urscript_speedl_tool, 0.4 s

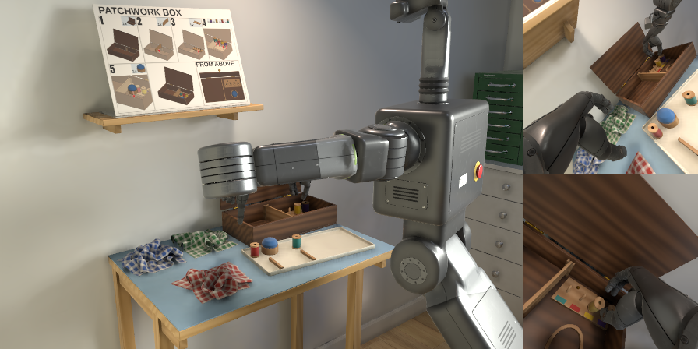R 129 510 1627, -9 99 9, -58 -13 81, 31, tips 15 24 124, 23 70 125, 6 70 126, -10 40 66, -21 39 59. L -74 432 1243, -6 94 33, 18 34 -92, 73, tips 15 -2 125, 24 -90 126, 6 -91 125, -10 -40 66, -21 -39 60. Base. Camera 604, 0 26 97, 100 2 0

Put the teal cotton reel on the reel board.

speedl(in_tool([0.016, -0.016, -0.047, 0.00, 0.00, 0.00]), a=5) # right
rq_move(173) # right
set_thumb([0.000, 0.000, 0.000]) # right
set_index([0.000, 0.000, 0.000]) # right
set_middle([0.000, 0.000, 0.000]) # right
set_ring([0.000, 0.000, 0.000]) # right
set_little([0.000, 0.000, 0.000]) # right
speedl(in_tool([0.000, 0.000, 0.000, 0.00, 0.00, 0.00]), a=5) # left
rq_move(60) # left
set_thumb([0.000, 0.000, 0.000]) # left
set_index([0.000, 0.000, 0.000]) # left
set_middle([0.000, 0.000, 0.000]) # left
set_ring([0.000, 0.000, 0.000]) # left
set_little([0.000, 0.000, 0.000]) # left
set_base([0.000, 0.000, 0.000])
